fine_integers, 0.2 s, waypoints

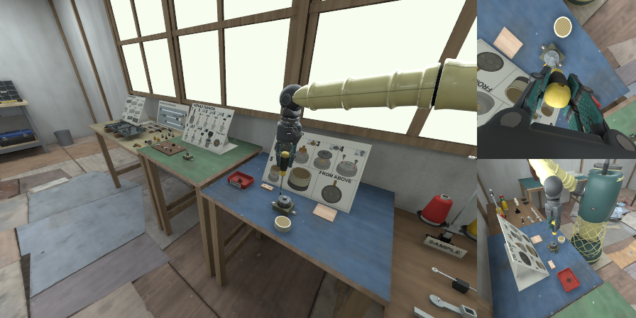R 769 -147 229, 0 0 -100, 14 99 0, 31. Base. Camera 142 4 552, 89 4 -46, 5 -100 0
76854,-14665,22897,-2157,-31310,-41,3094,0,0,0

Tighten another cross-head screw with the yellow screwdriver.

76765,-14508,22869,5076,-30965,-35,2177,-1,8,-2
